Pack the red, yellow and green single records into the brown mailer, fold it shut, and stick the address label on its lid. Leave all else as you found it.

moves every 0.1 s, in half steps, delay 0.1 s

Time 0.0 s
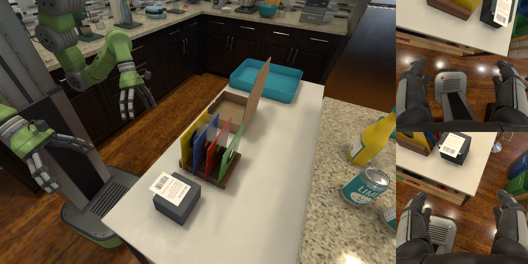C544 R410613329562577484488490401126t518426647i518574647m482574647r482426647e300586357 L444613396522588458466467412126t518574647i518426647m482426647r482574647e371603441

hold
R500494500 L500494500
R500480500e500482500 L500480500e500482500
R500466500e500466500 L500466500e500466500
R500460500e500458500 L500460500e498458500
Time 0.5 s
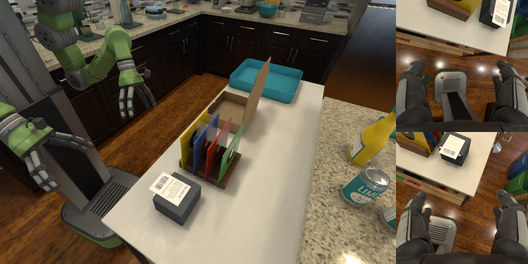C544 R410610329562577484488490401126t518426647i518574647m482574647r482426647e300585357 L444610396522588458466467412126t518574647i518426647m482426647r482574647e371601441

R500468500e498464500 L500468500e498464500
R500482500e498478500 L500482500e498480500
hold
hold
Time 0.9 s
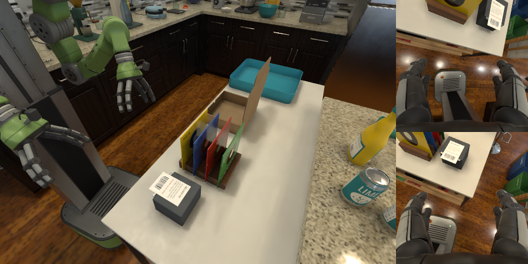C544 R410604329562577484488490401126t518426647i518574647m482574647r482426647e300577357 L444604396522588458466467412126t518574647i518426647m482426647r482574647e370594441

hold
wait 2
R508500504502498498500
R522500509502496492500
R537498516505492486500e512506497
